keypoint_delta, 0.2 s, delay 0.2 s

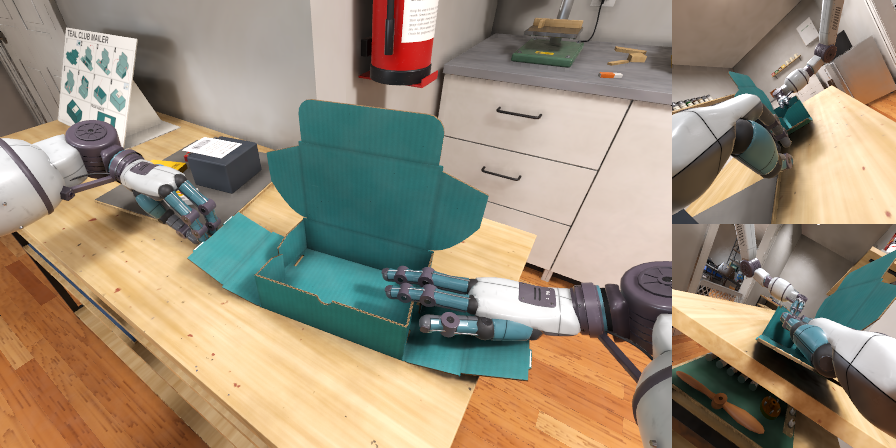R 154 464 303, -47 87 14, -79 -49 37, 35, tips 72 128 92, 37 177 120, 7 190 125. L -265 404 495, 50 83 -22, -76 55 34, 12, tips 22 -41 153, 30 -74 154, 5 -74 154. Base. Camera 441, -2 62 79, 100 3 0

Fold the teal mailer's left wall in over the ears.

R497509500495495502518512491t500500500i503493507m498496504 L509511499503499496502498496t500501501m500500500 B500500500
